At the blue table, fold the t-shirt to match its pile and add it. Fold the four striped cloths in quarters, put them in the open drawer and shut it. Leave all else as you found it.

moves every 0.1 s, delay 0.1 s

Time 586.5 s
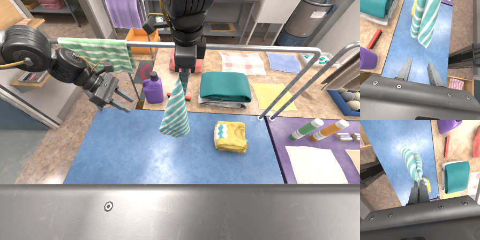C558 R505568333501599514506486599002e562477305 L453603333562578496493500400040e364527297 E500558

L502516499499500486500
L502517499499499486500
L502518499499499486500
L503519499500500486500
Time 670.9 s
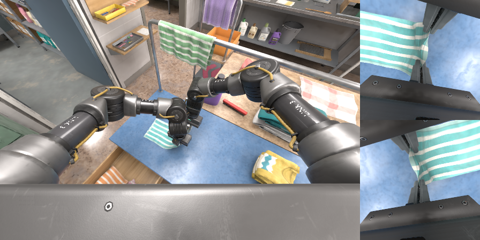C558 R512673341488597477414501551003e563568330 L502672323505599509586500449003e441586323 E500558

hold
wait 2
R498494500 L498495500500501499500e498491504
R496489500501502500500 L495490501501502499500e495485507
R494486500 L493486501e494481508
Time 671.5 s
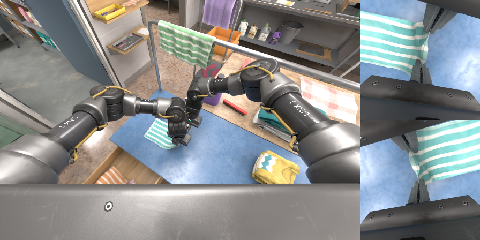C558 R512672341488597477414501551003e563567330 L501672323506599509586500449003e440585324 E500558

R493486499500502500500 L492486500500502500500e494486506
R493485500500503500500 L492485501500503500500e492486506
R493485500501503500500 L492485501500503500500e493482507
R494484501501503500500 L492484501500503500500e494476508
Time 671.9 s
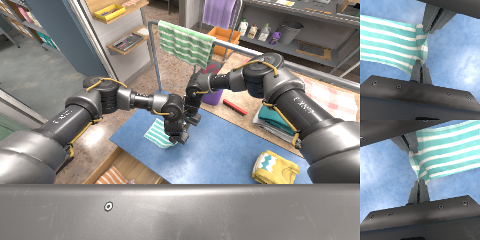C558 R509666341487597479416500554003e563563331 L499666324507599510584500446003e438578327 E500558

R494483499500503500500 L492483501501503500500e493479507
R494482499500503500500 L492483500501503499500e490484505
R494482498501504499500 L492483500501503499500e489486504
R494482498501504499500 L492482500500504499500e493480504
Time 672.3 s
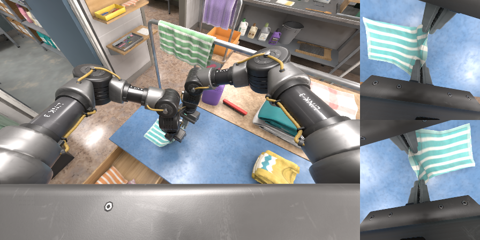C558 R507659341486597480418500557003e564559332 L495659324508599510582500442003e434570329 E500558

R494481497501504500500 L492481499500504500500e496475505
R496481496500504500500 L492481498500505500500e494477504
R497481495500506500500 L493481497501506500500e493481503
R497481495500507500500 L494481497500507500500
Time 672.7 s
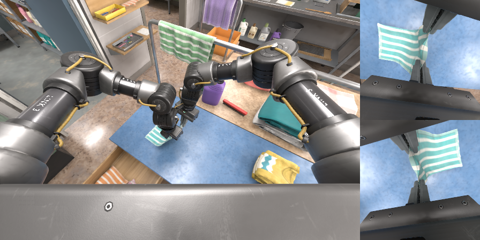C558 R505652340485597482422499562003e566555332 L492652324509599511578500438003e432561331 E500558

R497481495500508499500 L494481498500508500500
R497481494500508499500 L493481498500508499500
R496481493500508500500 L492481497500508499500
R497481493500508500500 L493481497500508500500
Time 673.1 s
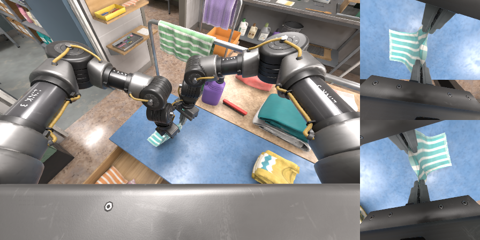C558 R503644338484598484429500570003e568551332 L489644323511599510571500430003e427555332 E500558

R498481493500508500500 L493480498500508500500
R498481493500508500500 L494481497500508500500e492476501
R498481492500509499500 L494482497501509500500e495470499
R498482491500508499500 L493482497500509500500e494472499
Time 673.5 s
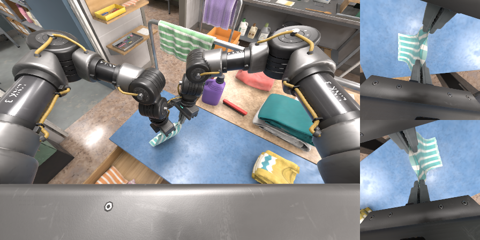C558 R502636335482598487438499578003e571547333 L486636322512599509563499422003e423547332 E500558

R497482491500508500500 L493482497500508500500e492482498
R497483492500508500500 L494483497500508500500e490486498
R498483492500508500500 L494483497500508500500e492486497
R499483492500509500500e502486499 L496483497500509500500
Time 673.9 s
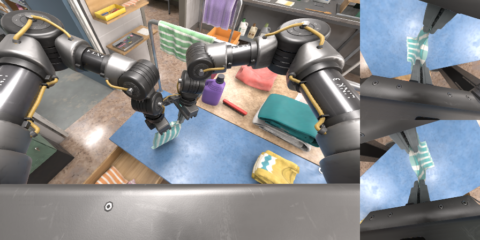C558 R501629331482598489447499585003e572543333 L484629321513599508553500415003e421539331 E500558

R499485491500509500500e501487499 L497484496500509500500
R500484490500509500500e502490499 L498484496500509500500
R501486489499509500500 L498486495500509500500
R502486490499508500500 L499486495500508500500
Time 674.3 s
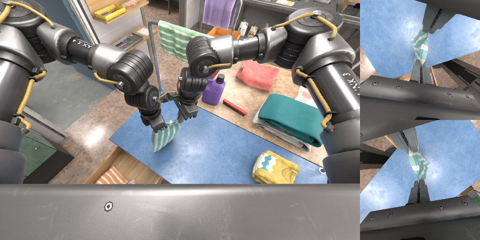C558 R501622328480598492458499591003e573538332 L482622319514599506542500409003e418533330 E500558

R502486490500508500500 L500487495500508500500
R502487489500508500500 L501487495500508500500
R503488489500508500500 L501487494500508500500
R503489489500507499500 L501488494500507500500
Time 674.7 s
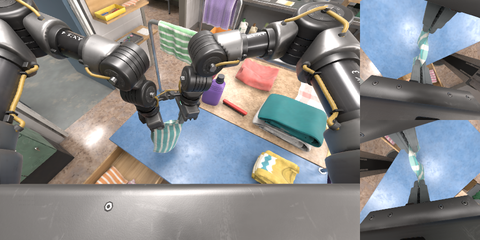C558 R502616323479598494469499595003e575536332 L482617317515599505531500405003e417528329 E500558

R503489490500506499500 L502490495500507500500
R503490491499506500500 L502490495500507500500
R503491491499506500500 L502490495500506500500
R503492491500506500500e500489498 L502491495499506500500
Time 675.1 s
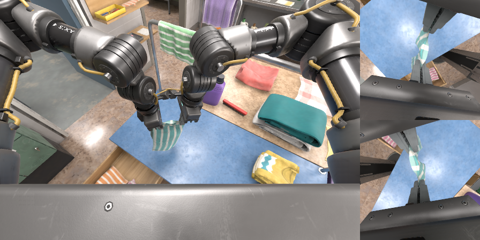C558 R503612319479598496479500598003e576533332 L483612315516599504521500402003e417525329 E500558

R503492492500505500500e499486497 L502493496500505500500
R501495494500503500500e502490499 L501495497500503500500
R500498498
R500500500
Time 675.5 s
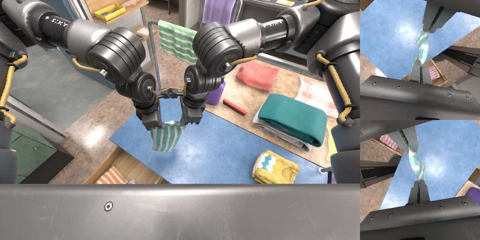C558 R504609316479598497486500599003e576528331 L483609313516599502514500401003e417522328 E500558

hold
hold
hold
hold
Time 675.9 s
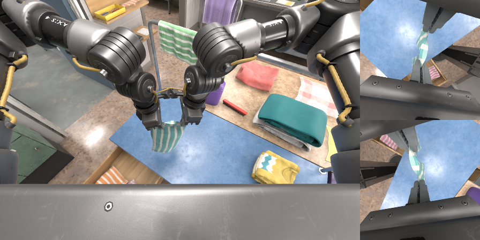C558 R504609316479598497486500599003e576528331 L483609313516599502514500401003e417522328 E500558

hold
hold
hold
hold
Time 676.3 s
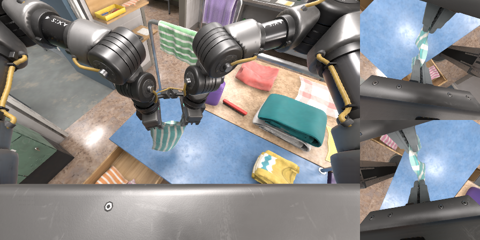C558 R504609316479598497486500599003e576528331 L483609313516599502514500401003e417522328 E500558

hold
hold
hold
hold
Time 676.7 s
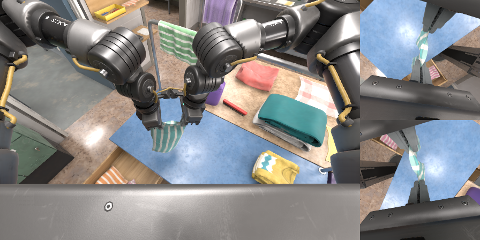C558 R504609316479598497486500599003e576528331 L483609313516599502514500401003e417522328 E500558

hold
hold
hold
B500500504
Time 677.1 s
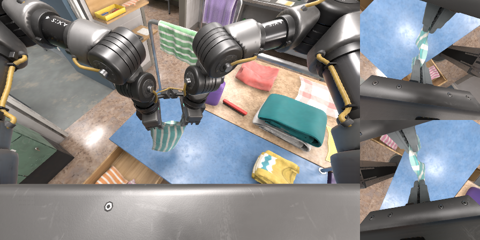C558 R504609316479598497486500599003e576528331 L483609313516599502514500401003e417522328 E500558

B500500512
B500500523
L498500500 B500500533
B500500543
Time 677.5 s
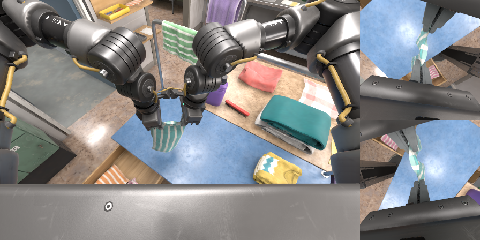C558 R504609316479598497486500599003e576528331 L483609313516599502514500401003e416522328 E500558

B500500551
R498499499 L498500499 B500500559
B500500565
B500500571
